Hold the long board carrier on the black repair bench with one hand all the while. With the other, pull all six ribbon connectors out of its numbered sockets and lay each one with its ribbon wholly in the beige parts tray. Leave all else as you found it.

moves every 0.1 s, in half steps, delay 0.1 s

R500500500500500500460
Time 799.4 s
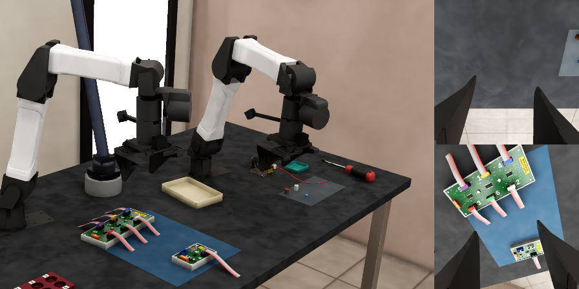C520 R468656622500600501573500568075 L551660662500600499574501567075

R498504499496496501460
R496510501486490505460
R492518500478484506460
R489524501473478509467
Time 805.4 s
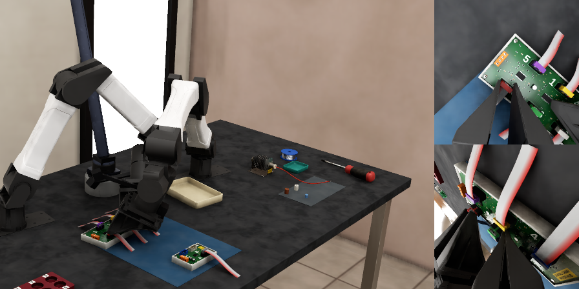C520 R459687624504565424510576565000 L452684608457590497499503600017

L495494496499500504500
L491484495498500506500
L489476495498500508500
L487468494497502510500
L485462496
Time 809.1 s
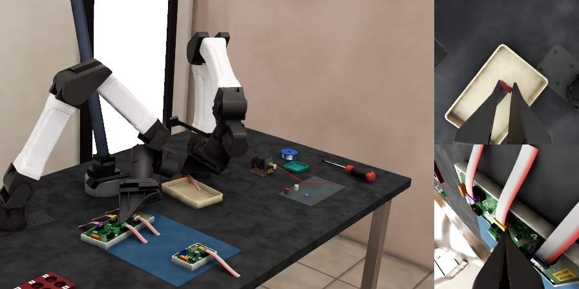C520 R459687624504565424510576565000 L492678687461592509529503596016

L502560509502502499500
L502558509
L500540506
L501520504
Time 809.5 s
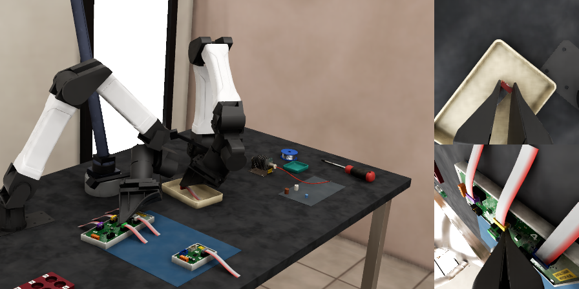C520 R459687624504565424510576565000 L492688689462592511530502595016

hold
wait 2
L504506501499502498510
L504506499499502498506
L504506499
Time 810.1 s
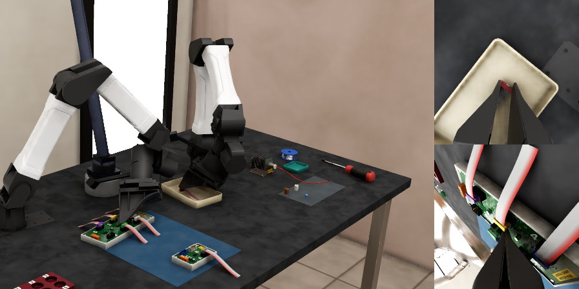C520 R459687624504565424510576565000 L492689689461591511530502595016

hold
L505500497
L506472493
L512446485501498496503
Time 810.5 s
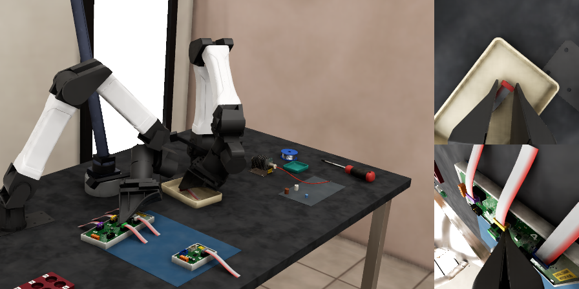C520 R459687624504565424510576565000 L492689689461592510530502595022

L531444457501490496500
L547458426501484496500
L560472402501480496500
L564478395501478496500
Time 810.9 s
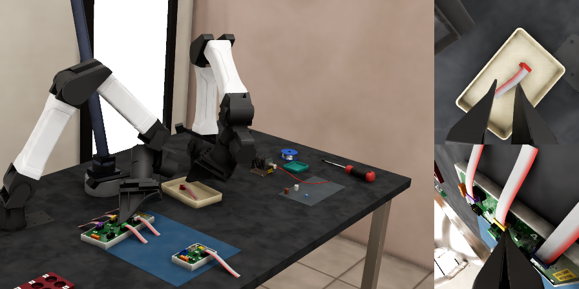C520 R460687624504564424510576565000 L498679679463592508524502597025

L565480393501476496500
L565482393503476497500
L557482391503476497500
L543484387502478494500
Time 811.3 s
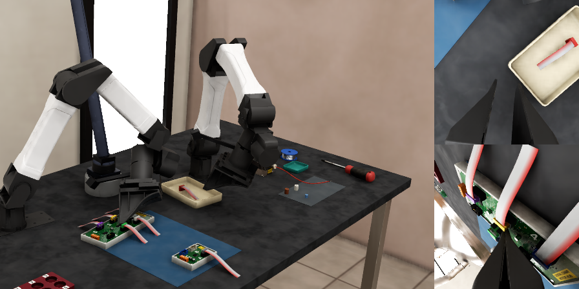C520 R460687624504564424510576564000 L510676658464593502509501600025

L517486384502482494500
L490490387502486494500
L453494398502492494500
L424500415500498492500
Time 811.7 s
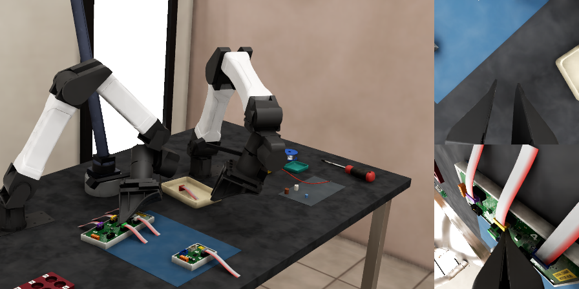C520 R460687624504564424510576564000 L512673636467594498498502600025

L402504436500504492500
L391508451500508494500
L382510461502510494500
L379512467500512494500
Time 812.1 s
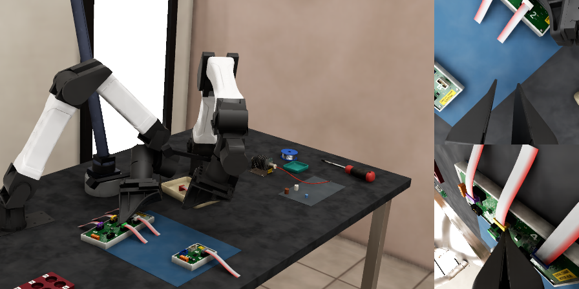C520 R460687624504564424510576564000 L493674624471596498501502600025

L377512470500512494500
L379512471499512496500
L379512471499512496500
L382514476500512494500
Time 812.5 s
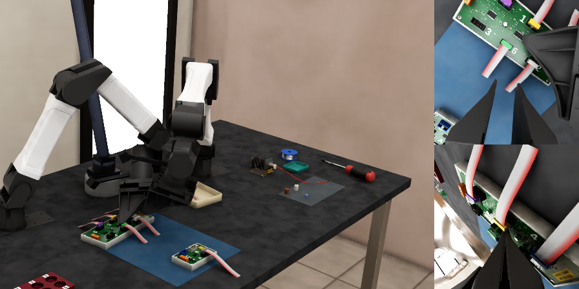C520 R460687624504564424510576564000 L470675618474596499510503599025

L392518487500510494500
L405522499501508496500
L426526511
L446526516
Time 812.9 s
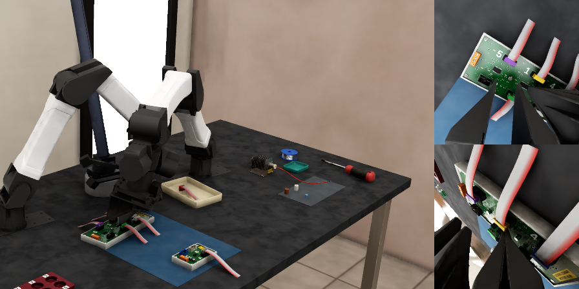C520 R460687624504564424510576564000 L449679616476597501516503599025

L468520512
hold
hold
hold
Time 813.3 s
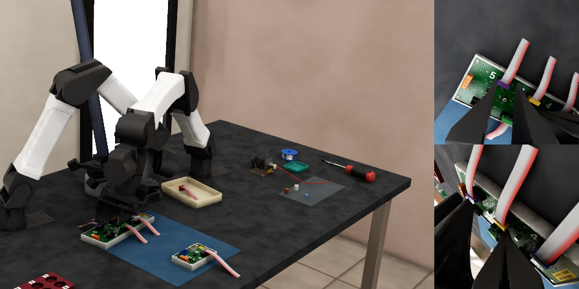C520 R460687624504564424510576564000 L444681618476597501517503599025

L504508495497500497500
L504516493497498497494
hold
hold
L501502498
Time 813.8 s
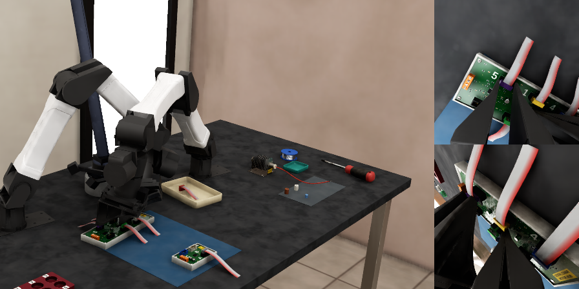C520 R460687624504564424510576564000 L445683617477597500516504599019

L501504498
L502506499
L502510499498500499495
hold
L501504498500500500494
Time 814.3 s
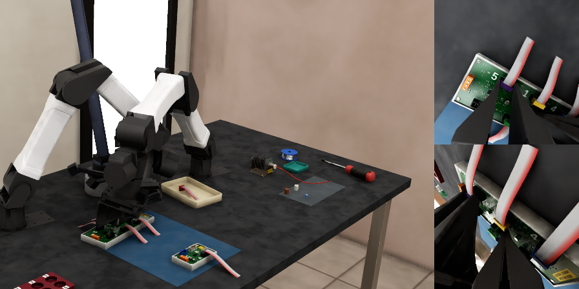C520 R460687624504564424510576564000 L445684617477597499516504599017

L499496496499500502500
L495486495497500503500
L491478495496500505500
L491470495
L491464495
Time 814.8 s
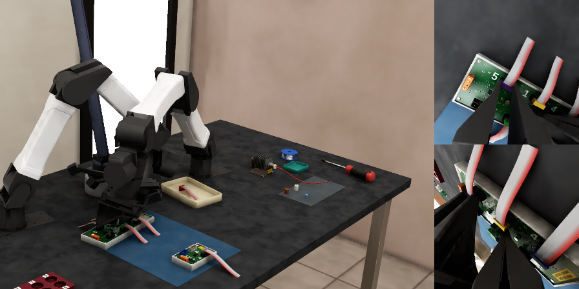C520 R460687624504564424510576564000 L445683617477597499516505599017

L493464496498500506500
L493474496
L494484500
hold
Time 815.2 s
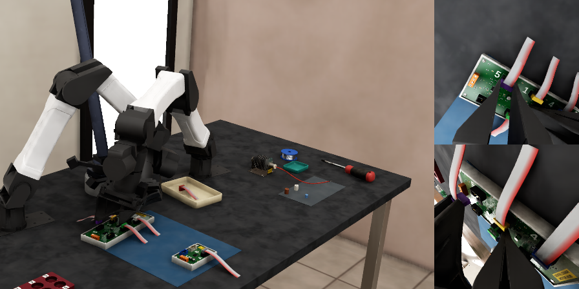C520 R460687624504564424510576564000 L444679616476597498516506599017

hold
L528484487501496502490
L561476475502492501500
L595476480504488501500
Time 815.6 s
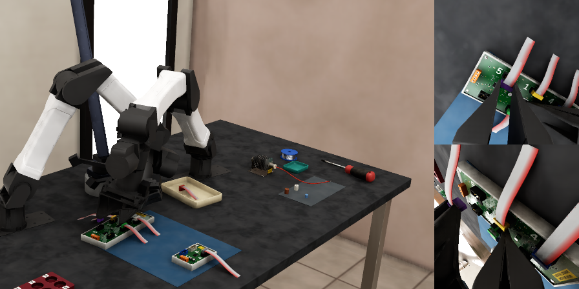C520 R460687624504564424510576564000 L447677615475597498515506599017

R535572555 L613482498503488503500
R530560543532516474500 L622484515503488505500
R524546534527514478500 L623488528503490505500
R517540530534512474500 L625492534503490505500
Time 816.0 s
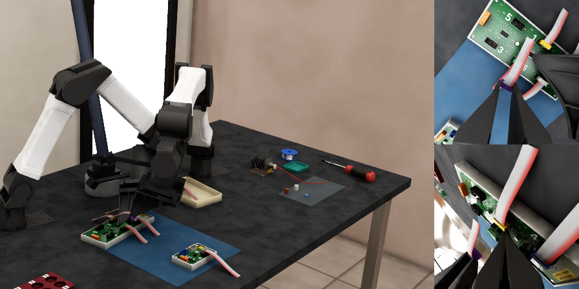C520 R460687623505564424510576565000 L468674615474597498506504600017

R512534526544512469500 L623494536502490507500
R508532523549512464500 L621494535500490506500
R505526520550510468500 L622492538500490506500
R502522517548508470500 L620490546
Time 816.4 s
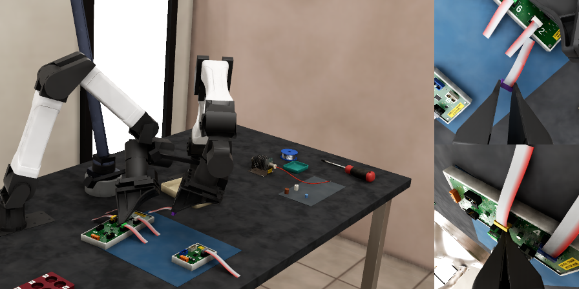C520 R459687623513574434521563575000 L492674621472596498499502600017

R498520514547508473500 L615492558501498504500
R497518512544508475500 L600496575501504502500
R493516509543506479500 L585502592500510500500
R490516506543506481500 L555506610499520498500
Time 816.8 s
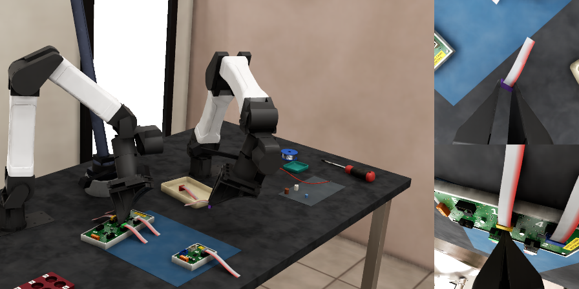C520 R459688623525584452532540586000 L513673633470595498499501600017

R486516505542506483500 L524508623500530494500
R484516504542506484500 L493512625498536491500
R482516503539506486500 L472516623497540489500
R481518503539506486500 L460518622495542488500
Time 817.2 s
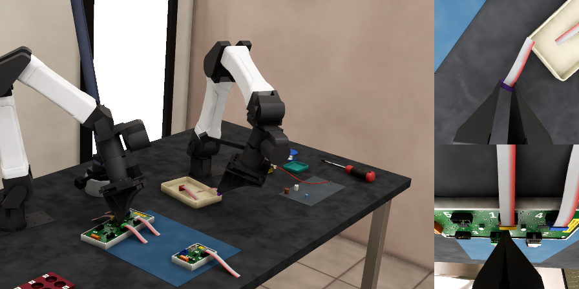C520 R459689623536589473539512591000 L517675655474596503518502598017

R479518502541506488500 L457522617495540488500
R477518502540506490500 L462536600496534491500
R475518501539506492500 L471550575498528491500
R475518499539506492500 L483560545
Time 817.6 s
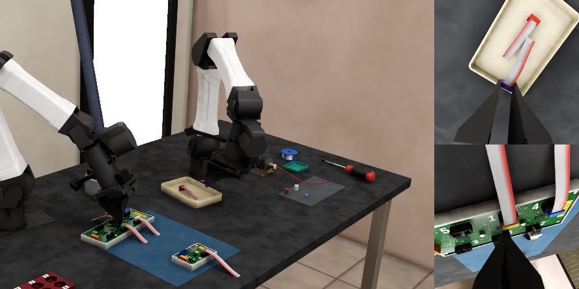C520 R458690623548588494543482589000 L509680676481598506541502591017

R473520499537506494500 L494562523499508498500
R473518499523504500500 L500544508
hold
hold
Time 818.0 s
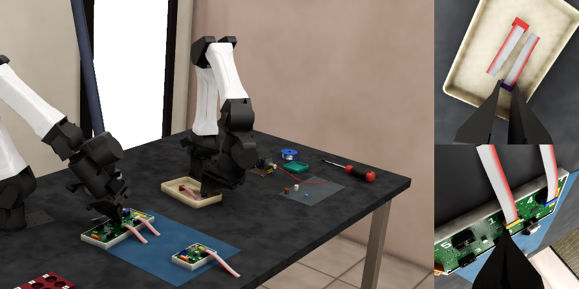C520 R459690624557581511543459581000 L507689680483598506546502589017

R471520498498500514500
hold
R471520498 L500502500500502500510
R482514499499498510500 L500502500500502500505
R495502503501498502500
R498496499510500494500 L499482498
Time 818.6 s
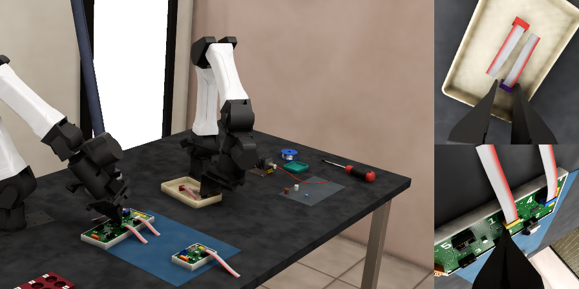C520 R459690624557581511543459581000 L507689680483598507546502589022

R492500492524502490500 L495450495499500498503
R489500487533502486500 L471440476496500493500
R488500482538502483500 L439454450492500485500
R488504484528502489500 L416476429488500482500
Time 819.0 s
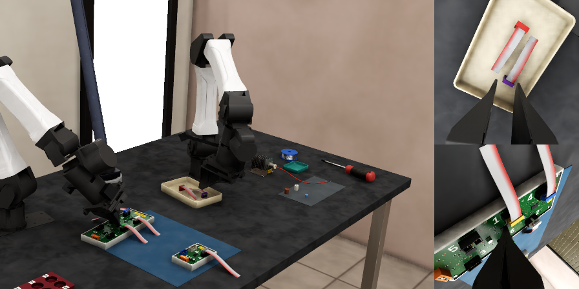C520 R458689623562576521541446574000 L505682678484599506546502589025

R486510490513502497500 L405488422487502480500
R477524494499502510500 L401494421487502480500
R460542489489504524500 L400494419487500480500
R449550488488504530500 L400494419487500480500
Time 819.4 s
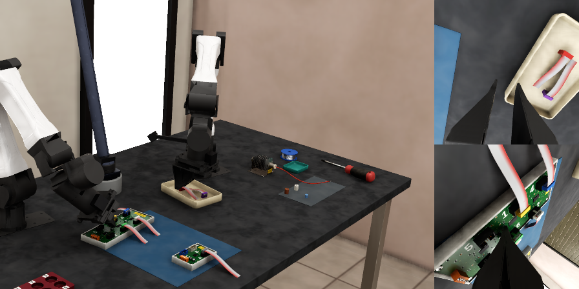C520 R456690621566570529540435565000 L488679664497600497547504588025

R445554487487504534500 L400494419487500480500
R445552487485504531500 L405500424488502482500
L412506428490500483500
L428516439493500488500
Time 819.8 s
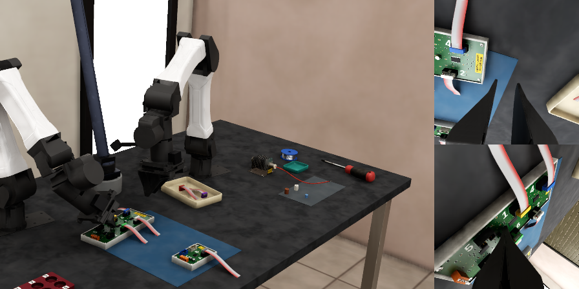C520 R455691621565571529541436565000 L470678648509599488548506587025

L447524452496500493500
L467522470
L483514485
hold
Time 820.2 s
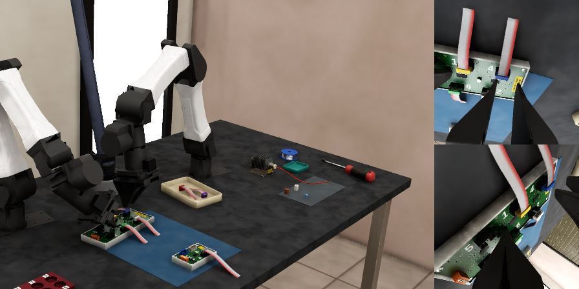C520 R455691621565570529541436565000 L458681639514598485549506587025

hold
hold
L499510496
L499518496501498498496
L501516498
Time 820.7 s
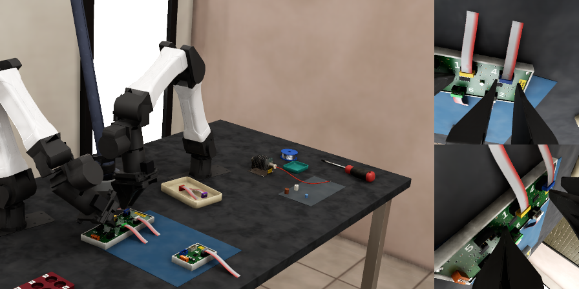C520 R455691621565570529540435565000 L458682639514598485549506587025

hold
hold
L501504498
L501504498501498498479
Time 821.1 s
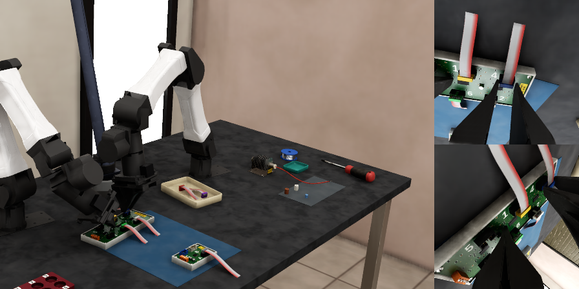C520 R455691621565570529540435565000 L458684638515598485549506587021

hold
hold
L501502498498500499500
L501500498
L499496496496500501500
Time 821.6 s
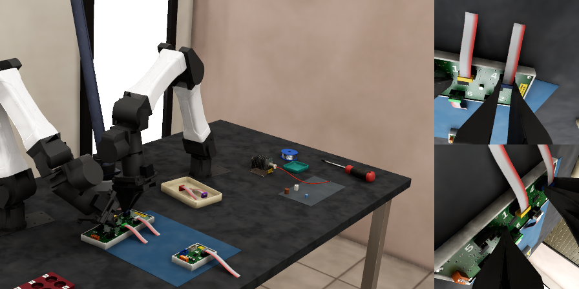C520 R456691621565570529540435565000 L458684638515598486549505587016

L497490495
L497484495
L497476495
L497472495
L499474496
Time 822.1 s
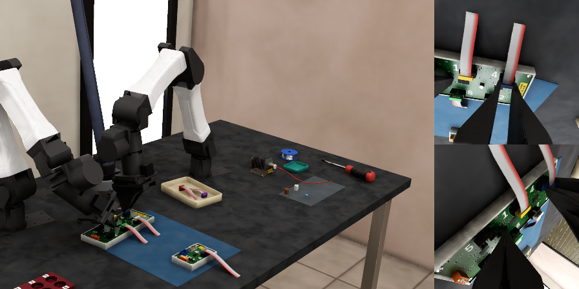C520 R456691621565570529540435565000 L457683638515598485549506587016

L499484498
hold
hold
hold
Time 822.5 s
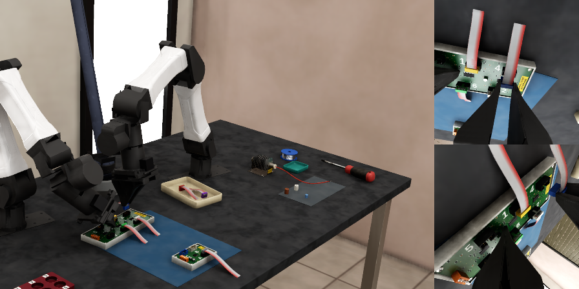C520 R456691621565570529540435565000 L457680638515598484549507587016

L519482520501498498500
L545468541
L572474561502500499500
L594490572
L603502576501502498500
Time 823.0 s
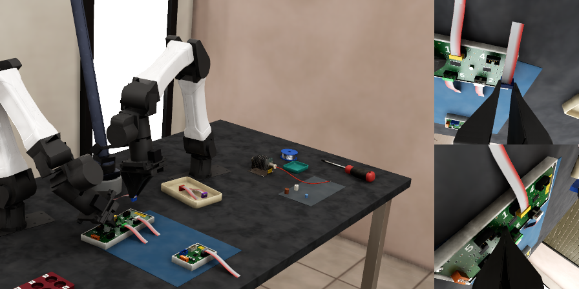C520 R456691621565570529540435565000 L464676644515598485548506587016

L603506576501502498500
L604506574
L605506577501500498500
L603506576
